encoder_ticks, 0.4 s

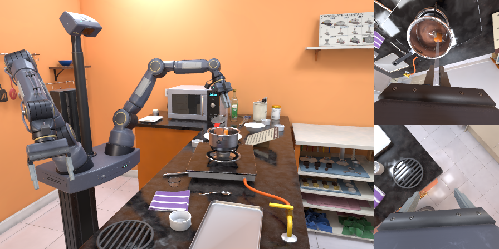R joints 33 -1 5 109 -20 38 0, 409 -444 1071, 40 -15 -91, -34 -94 1, 88. L joints 16 24 -4 57 -1 72 141, 578 428 1183, 42 -12 -90, 27 96 -1, 12. Torso joints 546. Base. Camera 1170 -870 1430, -53 81 -24, 84 54 -1
2427,2041,2108,3291,1822,2479,2044,88,2226,2318,1998,2701,2039,2862,3649,12,546,0,0,2048

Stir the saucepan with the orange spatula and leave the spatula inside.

2427,2043,2109,3290,1820,2479,2047,88,2201,2207,1994,2870,2021,2805,3668,0,546,0,0,2048
